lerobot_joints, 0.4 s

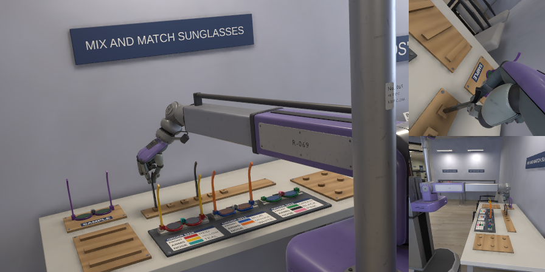R joints -10 90 304 36 -77 -88, 837 250 107, 15 0 -99, -1 100 0, 0, tips 15 42 122, 17 56 121, 6 35 76, -8 28 65, -17 31 56. Torso joints 699. Base. Camera -443 560 534, 91 -36 -22, -39 -92 -10
{"j1.pos": -10.1, "j2.pos": 89.9, "j3.pos": 304.1, "j4.pos": 35.9, "j5.pos": -77.4, "j6.pos": -87.7, "grip.pos": 0, "thumb_x.pos": 15.2, "thumb_y.pos": 42.2, "thumb_z.pos": 121.7, "index_x.pos": 17.3, "index_y.pos": 55.7, "index_z.pos": 120.9, "middle_x.pos": 6.3, "middle_y.pos": 34.9, "middle_z.pos": 76.1, "ring_x.pos": -8.0, "ring_y.pos": 28.2, "ring_z.pos": 64.9, "little_x.pos": -16.9, "little_y.pos": 31.1, "little_z.pos": 56.4, "t1.pos": 699.0, "forward.pos": 0.0, "left.pos": 0.0, "turn_left.pos": 0.0}

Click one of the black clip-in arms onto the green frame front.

{"j1.pos": -9.0, "j2.pos": 91.9, "j3.pos": 292.2, "j4.pos": 35.9, "j5.pos": -79.7, "j6.pos": -87.4, "grip.pos": 0, "thumb_x.pos": 19.8, "thumb_y.pos": 70.1, "thumb_z.pos": 105.8, "index_x.pos": 20.9, "index_y.pos": 30.7, "index_z.pos": 109.2, "middle_x.pos": 7.4, "middle_y.pos": 33.6, "middle_z.pos": 71.8, "ring_x.pos": -7.9, "ring_y.pos": 29.2, "ring_z.pos": 62.4, "little_x.pos": -16.6, "little_y.pos": 31.2, "little_z.pos": 57.0, "t1.pos": 699.0, "forward.pos": 0.0, "left.pos": 0.0, "turn_left.pos": 0.0}
